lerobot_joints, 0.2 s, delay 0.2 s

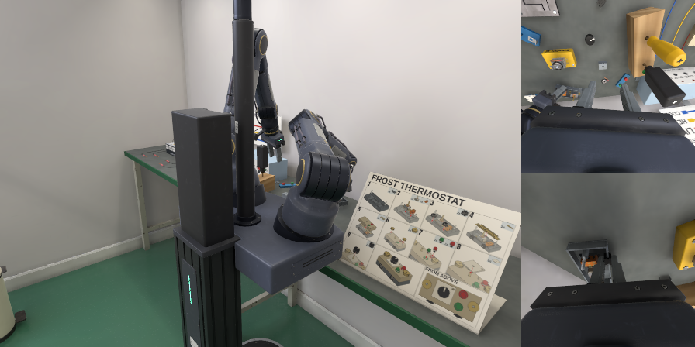R joints -52 95 -57 62 83 49 100, 567 164 27, 16 38 -91, -92 38 -1, 12. L joints -52 25 -81 127 21 21 131, 389 343 211, 32 13 -94, 8 98 17, 45. Torso joints 584. Base. Camera -571 -732 612, 60 74 -31, 77 -63 0
{"right_j1.pos": -52.2, "right_j2.pos": 94.9, "right_j3.pos": -56.6, "right_j4.pos": 62.4, "right_j5.pos": 82.7, "right_j6.pos": 49.4, "right_j7.pos": 99.8, "right_grip.pos": 11, "left_j1.pos": -51.7, "left_j2.pos": 25.1, "left_j3.pos": -80.8, "left_j4.pos": 126.7, "left_j5.pos": 21.2, "left_j6.pos": 20.6, "left_j7.pos": 130.6, "left_grip.pos": 41, "t1.pos": 583.7, "forward.pos": 0.0, "left.pos": 0.0, "turn_left.pos": 0.0}

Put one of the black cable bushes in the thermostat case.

{"right_j1.pos": -51.9, "right_j2.pos": 95.3, "right_j3.pos": -56.3, "right_j4.pos": 62.0, "right_j5.pos": 82.8, "right_j6.pos": 49.0, "right_j7.pos": 99.7, "right_grip.pos": 8, "left_j1.pos": -51.7, "left_j2.pos": 25.1, "left_j3.pos": -80.8, "left_j4.pos": 126.7, "left_j5.pos": 21.2, "left_j6.pos": 20.6, "left_j7.pos": 130.6, "left_grip.pos": 41, "t1.pos": 583.7, "forward.pos": 0.2, "left.pos": -0.1, "turn_left.pos": 0.0}
